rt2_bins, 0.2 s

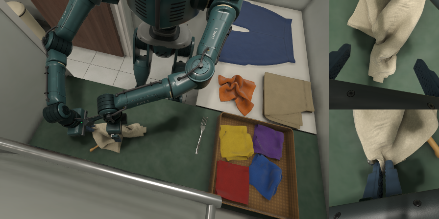R 522 -251 816, -1 17 -98, 97 26 4, 7. L 508 -106 877, 10 -4 -99, -96 -26 -9, 104. Base. Camera 638 89 1530, -36 -2 -93, -17 99 5

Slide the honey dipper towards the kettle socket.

0 128 127 128 128 128 127 208 128 128 128 128 128 128 15 128 128 128
